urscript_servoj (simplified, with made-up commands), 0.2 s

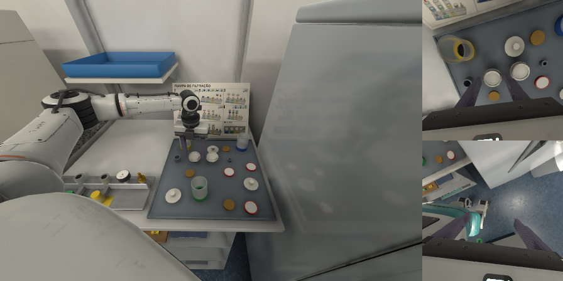R joints -10 112 71 141 152 -103 76, 161 -243 1179, 0 0 -100, 0 -100 0, 128. L joints 86 58 -93 91 88 -83 58, 488 346 912, -1 0 -100, 41 -91 0, 67. Torso joints 397. Base. Head 31 40. Camera 143 44 1376, 65 40 -64, 52 -85 0
right: servoj([-0.1674, 1.9623, 1.2412, 2.4568, 2.6582, -1.7918, 1.3185])
right: rq_move(0)
left: servoj([1.5004, 1.0127, -1.6313, 1.5942, 1.5337, -1.4564, 1.0111])
left: rq_move(121)
set_torso([0.397])
set_base([0.000, 0.000, 0.0000])
set_head([0.5494, 0.6992])

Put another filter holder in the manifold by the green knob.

left: servoj([1.4866, 1.0105, -1.6343, 1.5912, 1.5253, -1.4412, 1.0111])
set_base([0.000, 0.000, -0.0003])
